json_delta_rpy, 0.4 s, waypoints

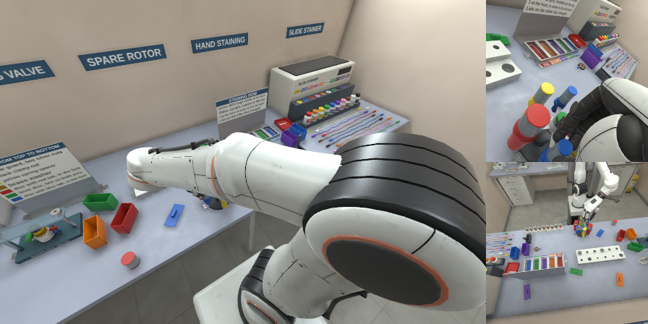R 431 17 150, 3 -2 -100, 34 -94 3, 17, tips 20 46 177, 35 84 179, 8 84 178, -14 62 79, -32 60 72. Base. Head -32 45. Camera 10 114 702, 60 -37 -70, -52 -85 0

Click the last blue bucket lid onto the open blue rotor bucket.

{"arm": {"position": {"x": -1.4, "y": 10.7, "z": 34.1}, "rotation": {"roll": 0.1, "pitch": 0.3, "yaw": 1.8}, "grip": 0.24, "thumb": {"thumb_x": 0.4, "thumb_y": -7.8, "thumb_z": 0.0}, "index": {"index_x": -0.8, "index_y": 11.1, "index_z": -0.4}, "middle": {"middle_x": 0.5, "middle_y": 10.1, "middle_z": 0.0}, "ring": {"ring_x": 0.5, "ring_y": -3.0, "ring_z": 3.5}, "little": {"little_x": 0.5, "little_y": -2.0, "little_z": 4.5}}, "base": {"forward": 0.0, "left": 0.2, "turn_left": 0.0}}
